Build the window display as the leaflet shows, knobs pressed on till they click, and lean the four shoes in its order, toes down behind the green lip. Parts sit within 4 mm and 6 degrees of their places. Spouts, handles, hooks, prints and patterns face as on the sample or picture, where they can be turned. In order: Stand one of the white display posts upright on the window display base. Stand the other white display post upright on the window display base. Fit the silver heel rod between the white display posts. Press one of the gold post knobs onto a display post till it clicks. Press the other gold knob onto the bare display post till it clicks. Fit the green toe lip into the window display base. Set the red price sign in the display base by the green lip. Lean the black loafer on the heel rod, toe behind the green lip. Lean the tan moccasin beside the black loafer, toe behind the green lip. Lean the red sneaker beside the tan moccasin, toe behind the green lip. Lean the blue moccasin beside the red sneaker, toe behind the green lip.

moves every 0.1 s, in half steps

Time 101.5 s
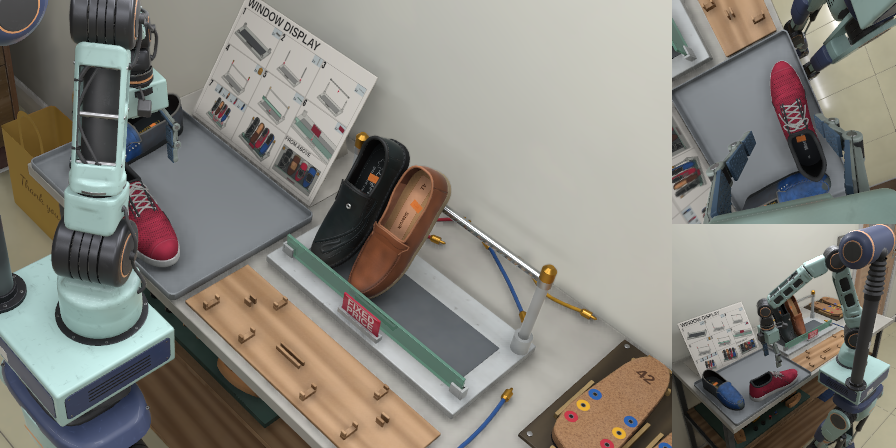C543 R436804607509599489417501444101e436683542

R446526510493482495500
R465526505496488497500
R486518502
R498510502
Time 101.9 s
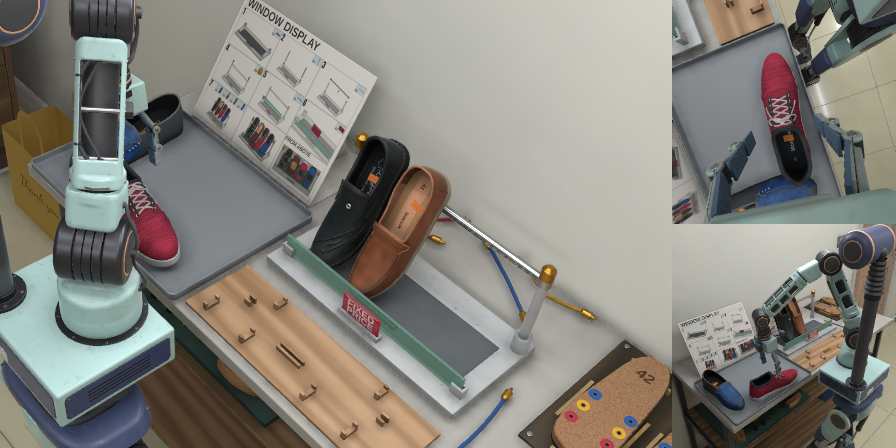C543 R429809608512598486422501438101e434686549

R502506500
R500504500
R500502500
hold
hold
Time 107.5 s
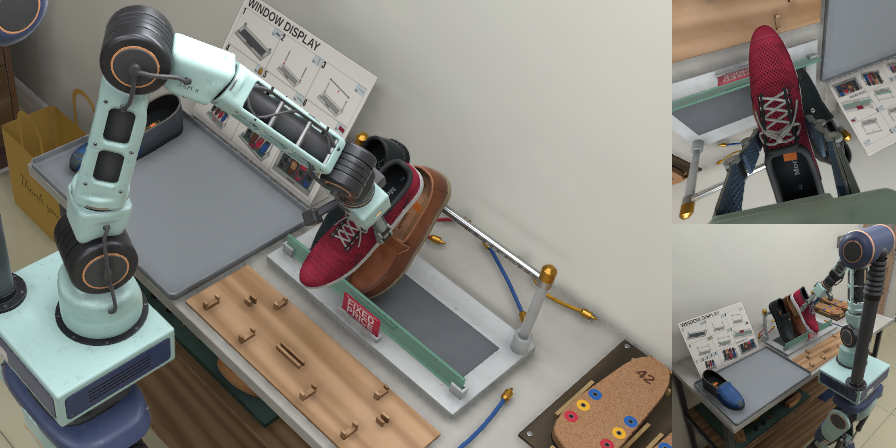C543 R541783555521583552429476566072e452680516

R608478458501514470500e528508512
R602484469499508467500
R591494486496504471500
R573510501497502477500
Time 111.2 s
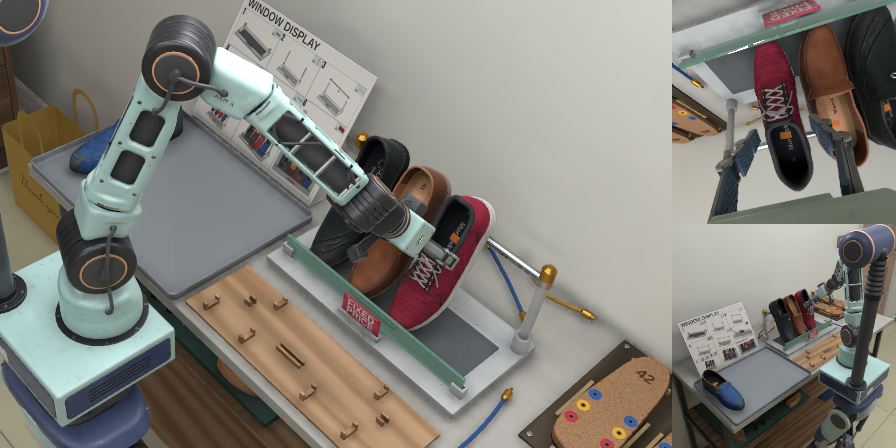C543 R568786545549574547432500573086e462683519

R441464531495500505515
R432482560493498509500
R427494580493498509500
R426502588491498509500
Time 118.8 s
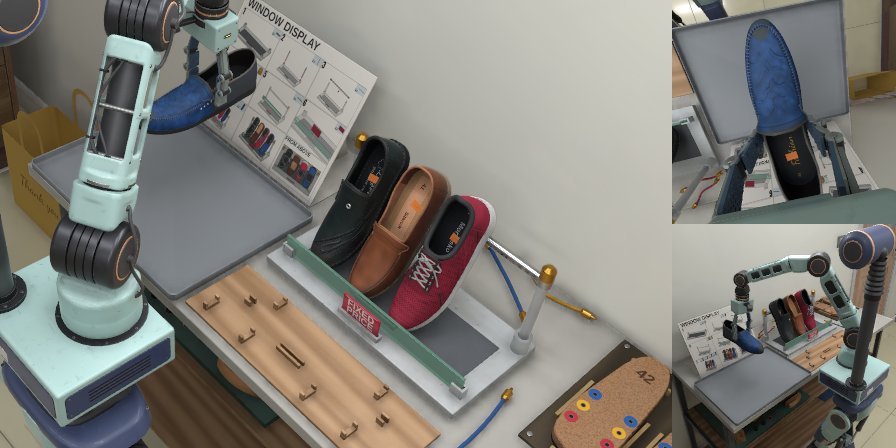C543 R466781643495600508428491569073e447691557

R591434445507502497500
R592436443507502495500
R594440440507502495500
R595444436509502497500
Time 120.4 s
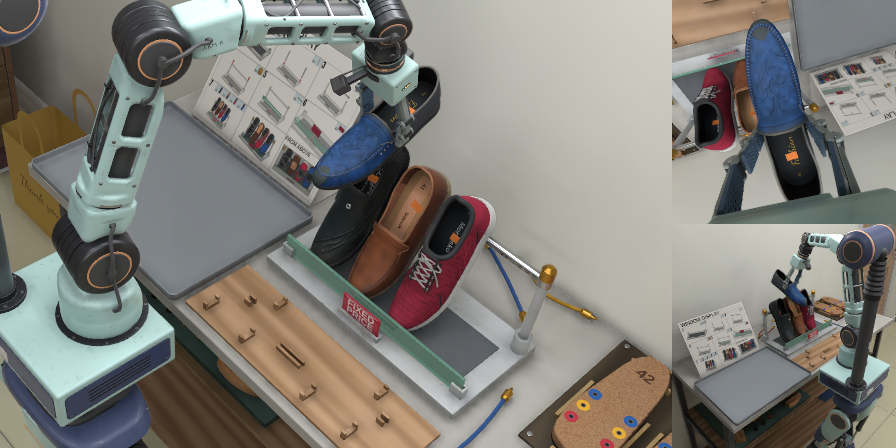C543 R548749578514593534430485570073e455681523

R589502409506502489500
R587508408508502487500
R585510408508504489500
R583514406506504489500
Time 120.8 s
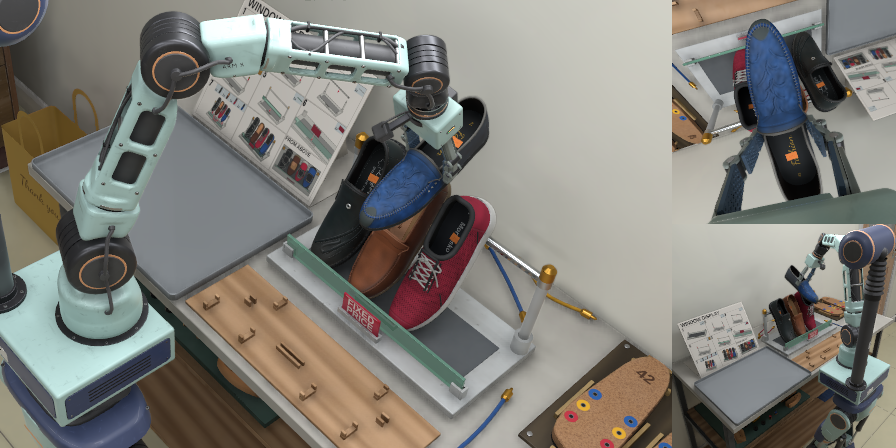C543 R567751557522589539430487570073e463683521

R583516406506504487500
R579520407508504487500
R577526407508504485500
R563542417511502479500
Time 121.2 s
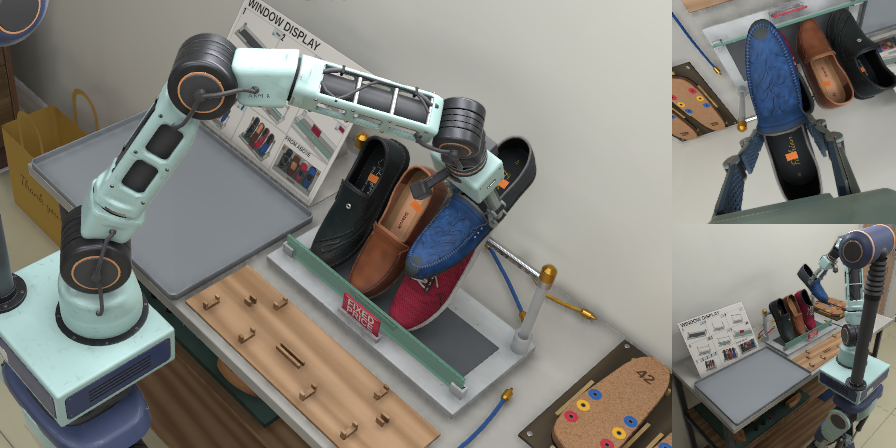C543 R584757537532584544430490571073e474687516

R544560428514504472500
R525576445517506468500
R509586465517504466500
R504588486512504472500e514508476
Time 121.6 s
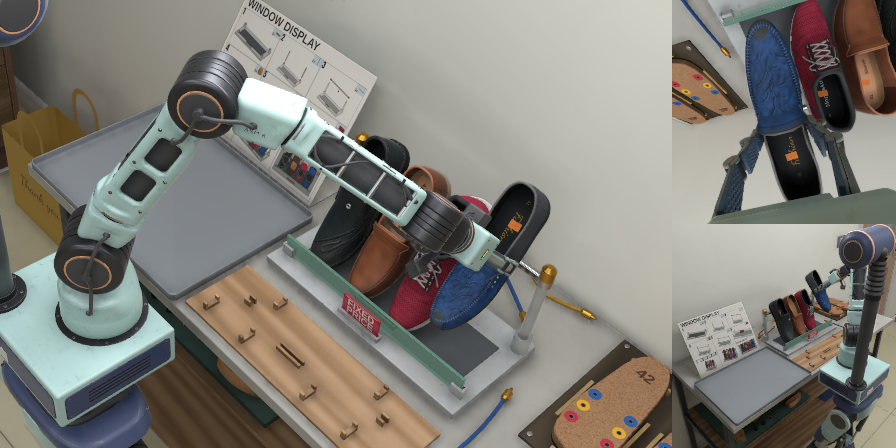C543 R590774526553567553431498572073e475688507

R508582503509504481500
R512568516505502491500
R517556521
R515538519
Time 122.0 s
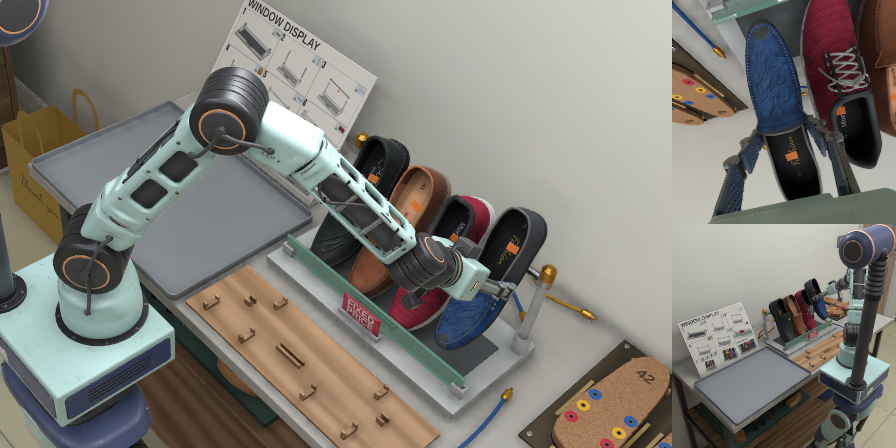C543 R593787529558561554432500573073e482693505

R510522514
R503510509
R501504504
hold
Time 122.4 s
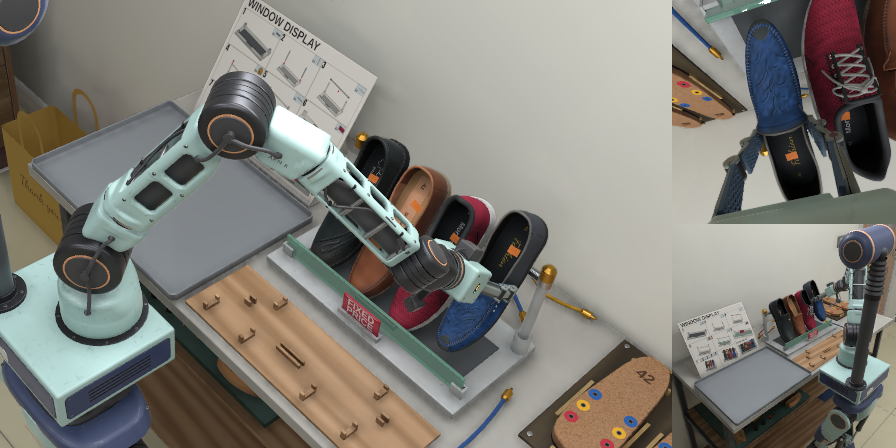C543 R594790531558562554432500573073e485694505

hold
hold
R500498500500500498500
hold
R500504500500498500500
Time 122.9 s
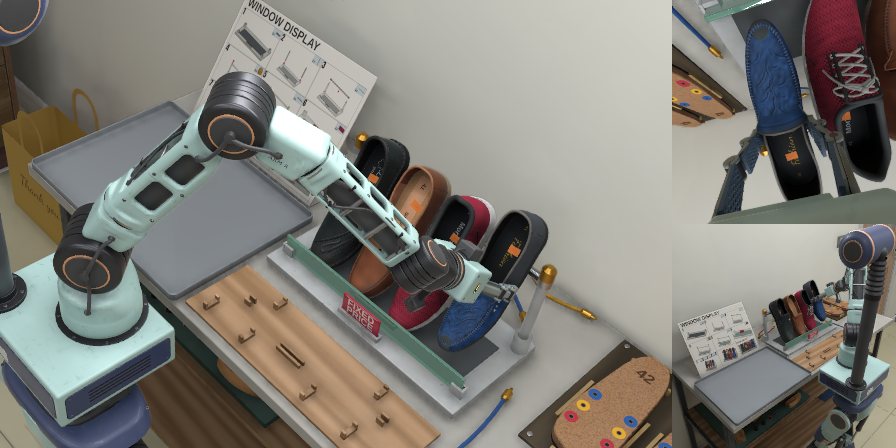C543 R594791531558561554432500573073e485694505

R500512500500498502500
R500520500500500502500
R498526500
R496526499
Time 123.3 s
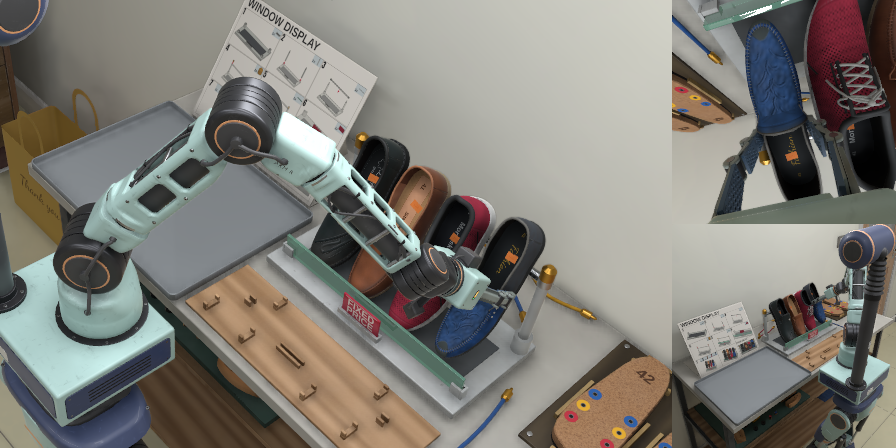C543 R594795531557562554431500573073e487696504

R496522497500500500500
R495520495
R493516493
R495512493
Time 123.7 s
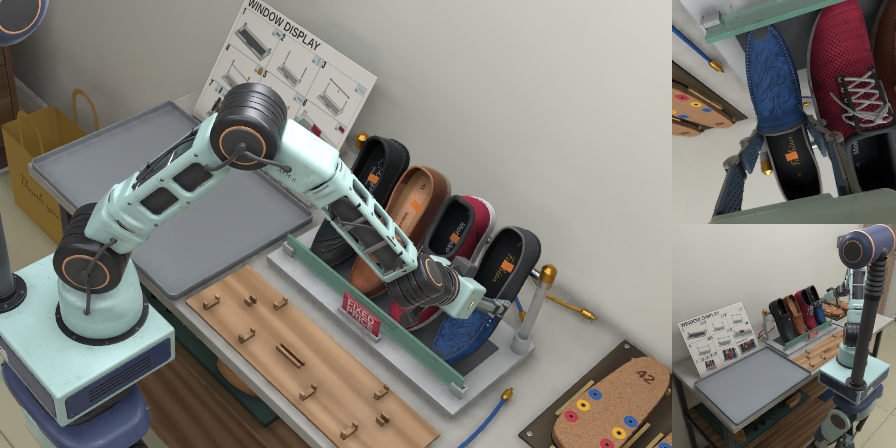C543 R593800530557562554431500572073e489698503

R496508497
R498508500498500502514
hold
hold
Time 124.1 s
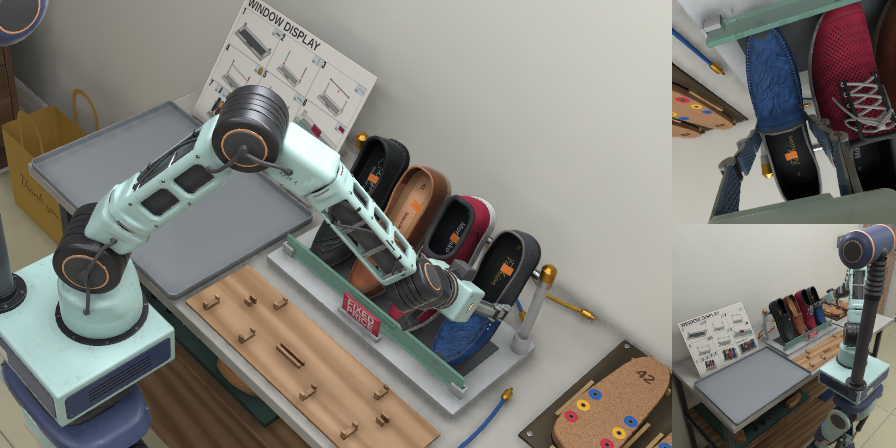C543 R593801530557562554431500573086e490698503

hold
hold
hold
hold
hold
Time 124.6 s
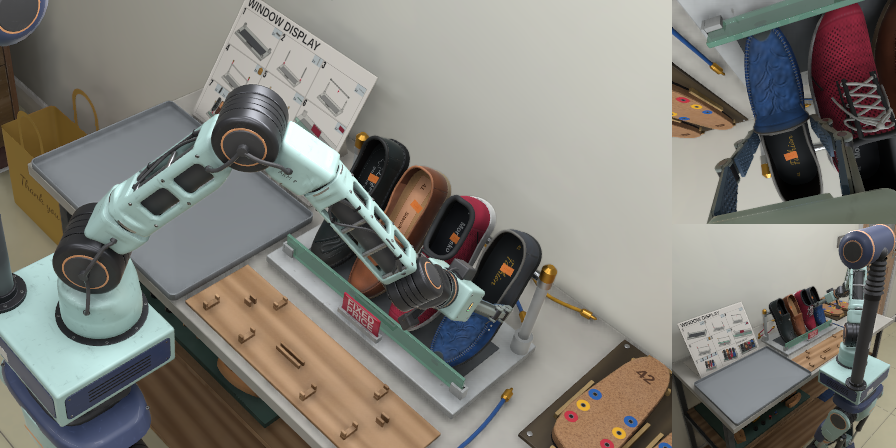C543 R593801530557563554431500573087e490698503

R497492495
R491482491
R484466485
R477454480
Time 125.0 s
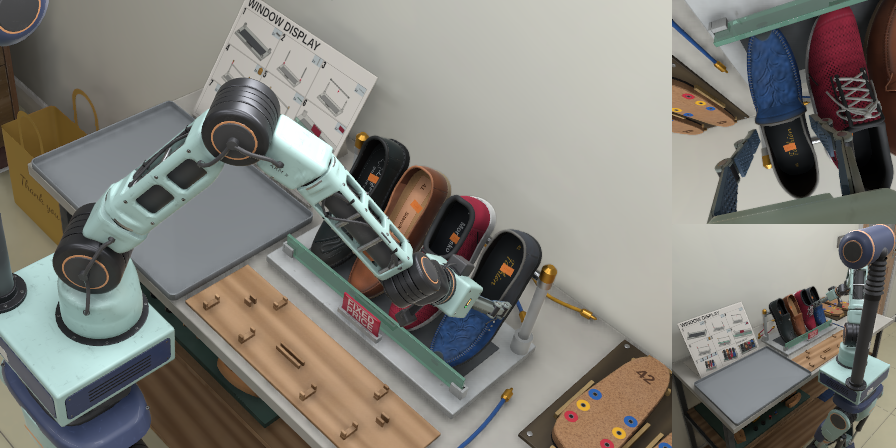C543 R591796527557562554431500573087e487696503

R472442473
R467436467500500500513
R459438461
R454444456
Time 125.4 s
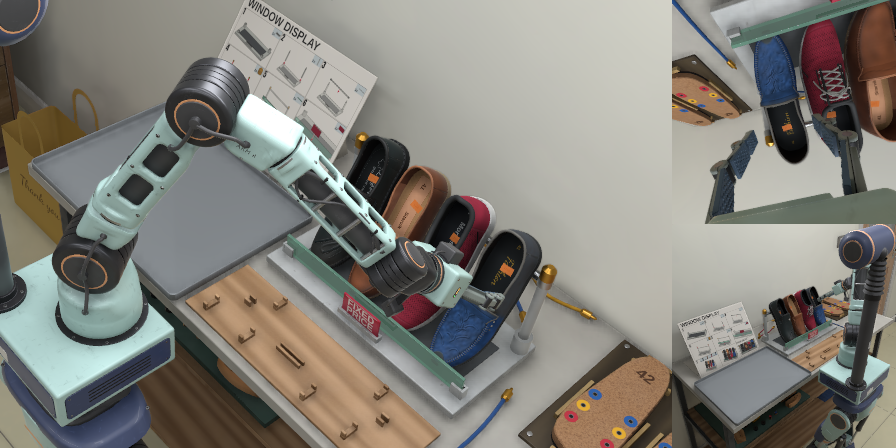C543 R583782520557562553432500573100e476688503

R452456454
R454470456
R466482468
R479490479
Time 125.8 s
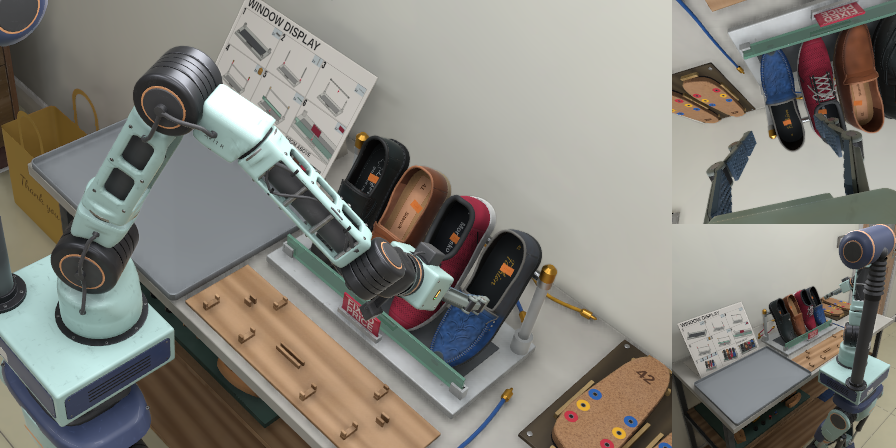C543 R574776512557562553432500573100e466684502

R490496488
hold
R498500500
hold
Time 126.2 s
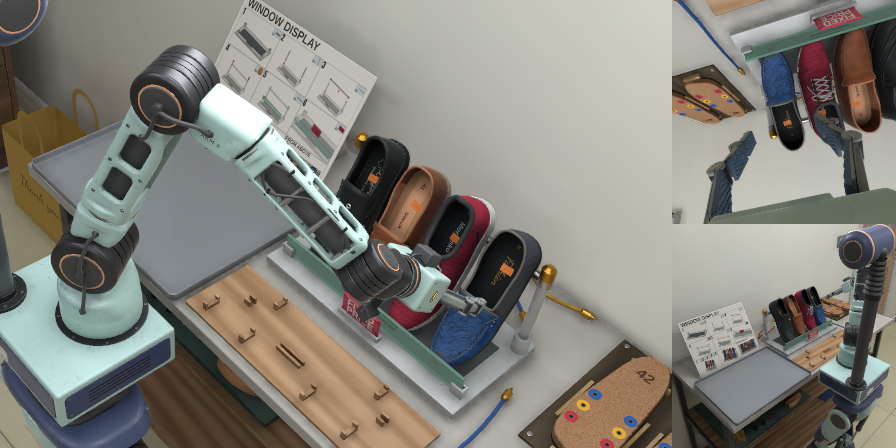C543 R573776511557562553431500573100e465684502

hold
hold
hold
hold
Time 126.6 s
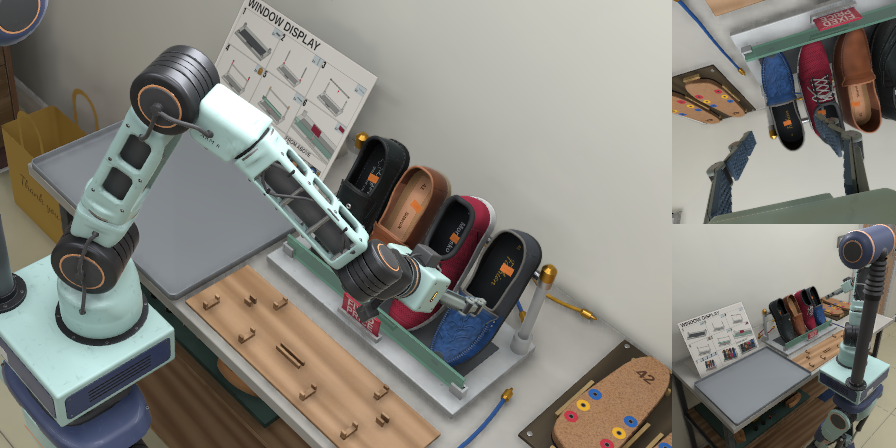C543 R573776511557563554431500573100e465684502

hold
hold
hold
hold
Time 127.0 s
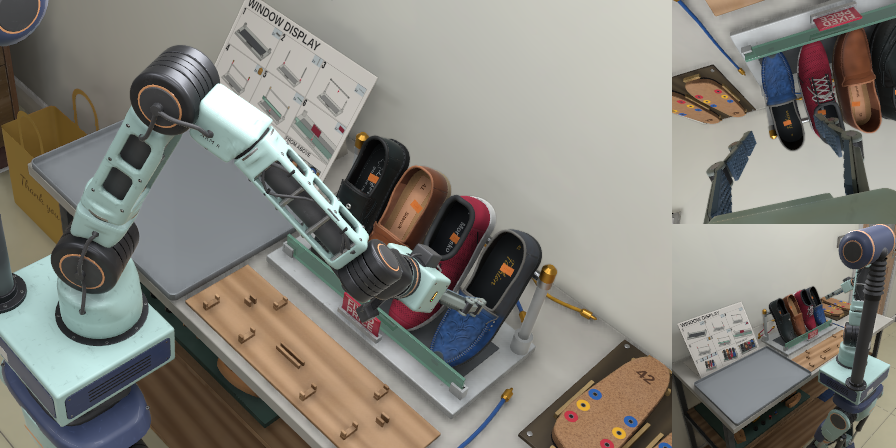C543 R573776511557563554431500573100e465684502

done
